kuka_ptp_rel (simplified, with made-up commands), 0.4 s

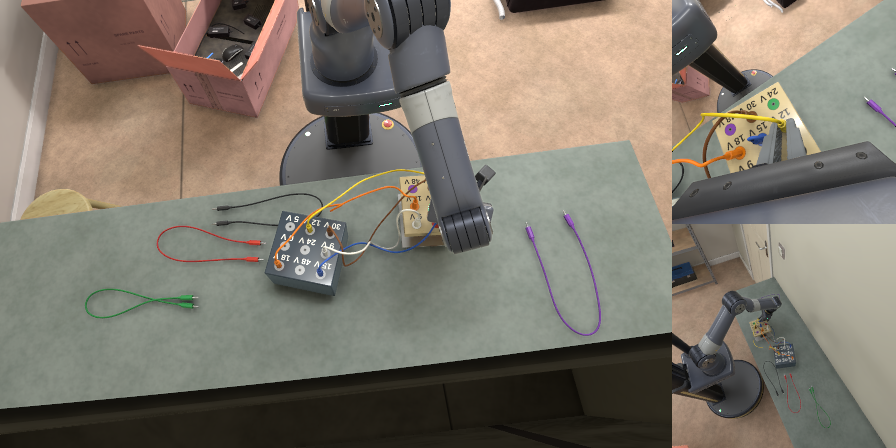R joints -16 57 68 -161 -85 28, 464 195 124, -54 18 -82, 31 95 0, 10. Torso joints 545. Base. Camera 811 -22 968, -36 -4 -93, 9 99 -8

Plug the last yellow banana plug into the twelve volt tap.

PTP_REL {A1 0.01, A2 1.23, A3 -0.12, A4 0.03, A5 1.03, A6 -0.36}
GRIP(0.1)
